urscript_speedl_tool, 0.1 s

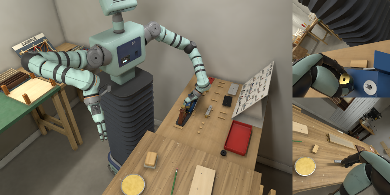R -207 662 613, 0 100 0, 29 0 -96, 81, tips 13 -10 103, 18 89 104, 3 90 105. L 246 1042 1147, 0 100 -1, 92 0 38, 17, tips 17 -23 104, 19 -55 105, 4 -51 104. Base. Camera 1081, -3 63 77, 100 5 0

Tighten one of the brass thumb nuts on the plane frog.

speedl(in_tool([-0.004, -0.001, 0.000, 0.00, 0.00, 0.00]), a=5) # right
rq_move(0) # right
set_thumb([0.000, 0.000, 0.000]) # right
set_index([0.000, 0.000, 0.000]) # right
set_middle([0.000, 0.000, 0.000]) # right
speedl(in_tool([0.004, 0.005, -0.001, 0.06, -0.01, 1.16]), a=5) # left
rq_move(247) # left
set_thumb([-0.001, -0.030, -0.020]) # left
set_index([-0.001, 0.019, -0.001]) # left
set_middle([-0.001, 0.017, -0.001]) # left
set_base([0.000, 0.000, 0.00])
